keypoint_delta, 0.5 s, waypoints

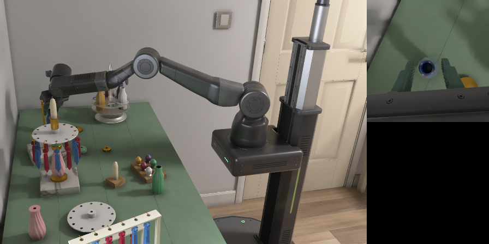R -536 765 1669, -35 87 35, 71 0 70, 44. Base. Camera 867, 2 43 90, 100 -6 0

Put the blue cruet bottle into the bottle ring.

R500500500531500530468499468 B500500500
